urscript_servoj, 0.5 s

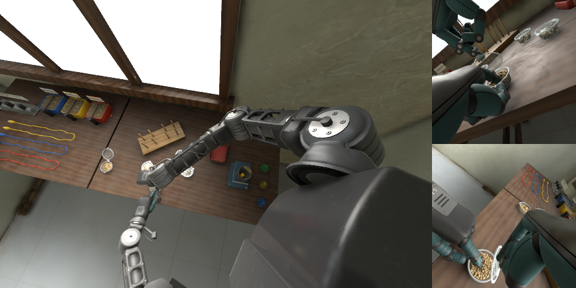R joints 38 22 -75 87 12 -55 55, 507 7 79, 1 1 -100, 94 34 1, 0, tips 21 44 80, 18 47 124, 6 44 74, -10 40 66. L joints 14 25 -44 72 81 -31 -67, 481 83 -8, 13 -22 -97, -48 84 -26, 0, tips 33 -78 95, 29 -111 121, 6 -40 64, -10 -38 59. Torso joints 501. Base. Camera 186 -49 859, 17 -32 -93, -88 -47 0
servoj([0.6547, 0.3768, -1.3062, 1.5218, 0.2124, -0.9676, 0.9569]) # right
rq_move(255) # right
set_thumb([0.021, 0.044, 0.080]) # right
set_index([0.018, 0.047, 0.124]) # right
set_middle([0.006, 0.044, 0.074]) # right
set_ring([-0.010, 0.040, 0.066]) # right
servoj([0.2515, 0.4394, -0.7629, 1.2611, 1.4196, -0.5381, -1.1629]) # left
rq_move(255) # left
set_thumb([0.033, -0.078, 0.095]) # left
set_index([0.029, -0.111, 0.121]) # left
set_middle([0.006, -0.040, 0.064]) # left
set_ring([-0.010, -0.038, 0.059]) # left
set_torso([0.501])
set_base([0.000, 0.000, 0.0000])

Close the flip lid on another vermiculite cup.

servoj([0.6489, 0.3621, -1.3084, 1.5117, 0.2003, -0.9685, 0.9635]) # right
set_index([0.017, 0.049, 0.125]) # right
set_middle([0.006, 0.043, 0.074]) # right
servoj([0.2437, 0.5048, -0.7702, 1.3828, 1.3286, -0.5569, -1.0122]) # left
set_thumb([0.032, -0.079, 0.095]) # left
set_index([0.028, -0.105, 0.123]) # left
set_base([0.000, 0.000, 0.0001])
